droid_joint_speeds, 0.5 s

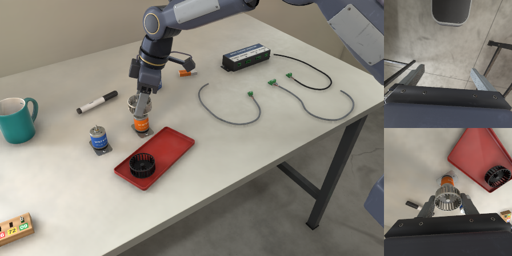R joints 55 38 -21 63 21 48 -44, 323 -758 889, 25 -18 -95, 59 80 0, 59. L joints -35 32 3 75 -17 86 41, 445 -3 1117, 0 0 -100, 0 100 0, 110. Torso joints 508. Camera 690 -163 1389, -52 -56 -65, -74 67 1

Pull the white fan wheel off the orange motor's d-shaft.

[-0.03, -0.01, -0.03, -0.16, -0.04, 0.16, 0.09, 0.61, 0.00, 0.01, 0.00, -0.01, 0.00, 0.00, 0.00, 0.00, -0.001]
